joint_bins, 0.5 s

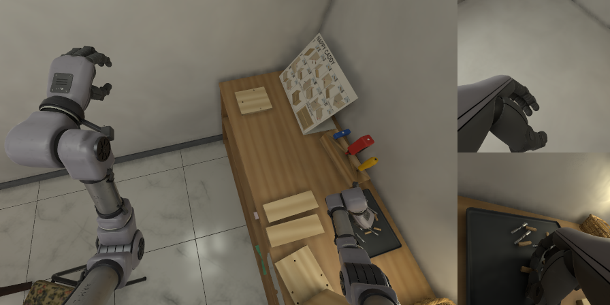R joints 9 19 47 -15 -73 120, 326 -559 781, 0 1 -100, -49 -87 -1, 0, tips 16 37 108, 21 53 109, 5 44 68, -11 40 60, -27 38 55. L joints 23 8 131 6 -69 0, 582 293 1358, 74 4 -67, -67 9 -73, 36, tips 15 -21 124, 23 -72 125, 5 -72 125, -13 -72 122, -34 -73 110. Torso joints 626. Base. Head 0 66. Camera 220 0 1716, 41 0 -91, 0 -100 0

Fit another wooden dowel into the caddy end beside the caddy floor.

117 132 157 135 109 123 0 128 128 128 128 127 127 128 129 127 128 129 127 128 129 126 128 128 128 128 128 128 94 128 128 128 128 128 128 128 128 128 128 128 128 128 128 128 128 128 128 128 128 128
